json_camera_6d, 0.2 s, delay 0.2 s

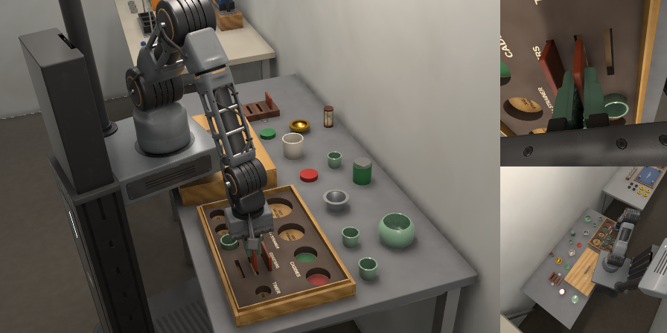R 3 180 1260, 7 83 55, -96 21 -19, 6. Base. Camera 1725, -7 -83 -55
{"arm": {"position": [0.003, 0.180, 1.260], "rotation": [0.274, 0.514, -0.813, -0.959, 0.207, -0.193], "gripper": 0.006}, "base": [0.000, 0.000, 0.000]}

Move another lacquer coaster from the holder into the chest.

{"arm": {"position": [0.004, 0.188, 1.266], "rotation": [0.274, 0.513, -0.813, -0.959, 0.208, -0.192], "gripper": 0.004}, "base": [0.000, 0.000, 0.000]}
